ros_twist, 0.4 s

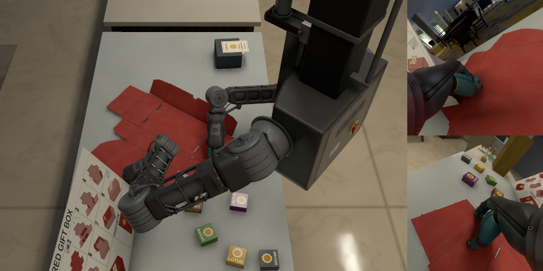R 324 9 16, -5 -3 -100, -55 83 0, 66, tips 13 9 123, 22 90 125, 6 90 123, -12 92 122. L 474 306 0, 5 8 -100, -56 -82 -9, 0, tips 35 -65 102, 21 -42 63, 5 -40 64, -10 -37 59. Base. Camera -321 872 1416, 41 -49 -77, -76 -65 1

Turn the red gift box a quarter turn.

right_twist: {linear: {x: 0.000, y: 0.000, z: 0.000}, angular: {x: 0.00, y: 0.00, z: 0.00}}
right_gripper: {position: 0.071}
right_thumb: {thumb_x: 0.000, thumb_y: 0.000, thumb_z: 0.000}
right_index: {index_x: 0.000, index_y: 0.000, index_z: 0.000}
right_middle: {middle_x: 0.000, middle_y: 0.000, middle_z: 0.000}
right_ring: {ring_x: 0.000, ring_y: 0.000, ring_z: 0.000}
left_twist: {linear: {x: -0.074, y: -0.048, z: 0.006}, angular: {x: 0.00, y: 0.00, z: 0.06}}
left_gripper: {position: 0.000}
left_thumb: {thumb_x: 0.000, thumb_y: 0.000, thumb_z: 0.000}
left_index: {index_x: 0.000, index_y: 0.000, index_z: 0.000}
left_middle: {middle_x: 0.000, middle_y: 0.000, middle_z: 0.000}
left_ring: {ring_x: 0.000, ring_y: 0.000, ring_z: 0.000}
cmd_vel: {linear: {x: 0.000, y: 0.000}, angular: {z: 0.000}}
